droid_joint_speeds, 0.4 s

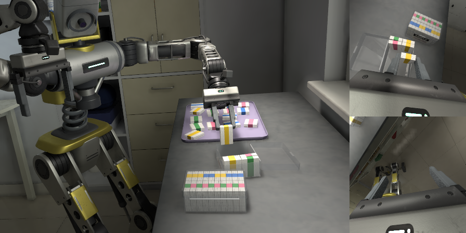R joints -6 113 33 114 -57 102 -144, 316 -342 308, 0 0 -100, 0 -100 0, 110. L joints 87 47 -94 100 -93 40 1, 545 91 131, 43 -56 -71, -80 -61 0, 38. Torso joints 366. Base. Camera 1012 -797 518, -56 76 -33, 82 57 -8

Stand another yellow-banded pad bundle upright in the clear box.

[0.00, 0.00, 0.00, 0.00, 0.00, 0.00, 0.00, 0.00, -0.02, -0.07, 0.00, -0.06, -0.02, -0.02, 0.01, 0.67, 0.000, 0.000, 0.000, 0.000]
